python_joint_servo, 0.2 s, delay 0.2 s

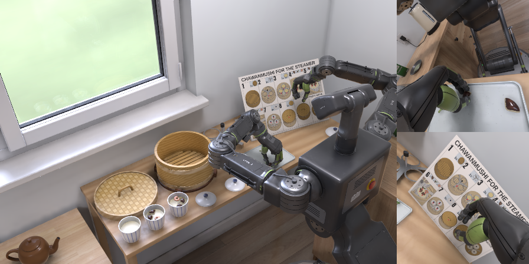R joints 112 74 -91 115 80 -78 43, 462 -328 191, -1 1 -100, 100 -1 -1, 21, tips 16 29 125, 23 65 125, 6 65 125, -10 40 66, -22 39 59. L joints 88 8 -96 78 126 -82 -90, 375 -55 22, 0 0 -100, 91 40 0, 9, tips 15 -33 125, 24 -57 125, 7 -57 126, -10 -41 63, -21 -39 57. Torso joints 311. Base. Camera -560 1037 1263, 64 -49 -60, -64 -77 -5
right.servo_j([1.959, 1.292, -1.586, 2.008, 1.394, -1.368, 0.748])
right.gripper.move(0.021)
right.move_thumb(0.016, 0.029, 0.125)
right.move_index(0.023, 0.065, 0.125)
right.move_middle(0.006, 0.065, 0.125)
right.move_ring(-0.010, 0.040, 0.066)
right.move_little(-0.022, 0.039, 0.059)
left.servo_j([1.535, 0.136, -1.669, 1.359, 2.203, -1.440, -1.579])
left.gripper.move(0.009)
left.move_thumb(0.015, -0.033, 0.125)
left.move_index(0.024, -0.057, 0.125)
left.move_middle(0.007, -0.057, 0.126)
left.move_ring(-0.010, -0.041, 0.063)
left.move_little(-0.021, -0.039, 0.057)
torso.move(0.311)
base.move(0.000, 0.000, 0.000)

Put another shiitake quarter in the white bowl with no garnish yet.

right.servo_j([1.956, 1.291, -1.578, 2.007, 1.395, -1.374, 0.748])
right.gripper.move(0.022)
right.move_thumb(0.015, 0.029, 0.125)
right.move_index(0.023, 0.066, 0.126)
right.move_little(-0.021, 0.039, 0.059)
left.servo_j([1.665, 0.205, -1.624, 1.420, 2.306, -1.487, -1.495])
left.gripper.move(0.000)
left.move_thumb(0.015, -0.036, 0.124)
left.move_index(0.024, -0.056, 0.125)
left.move_middle(0.007, -0.055, 0.125)
torso.move(0.310)
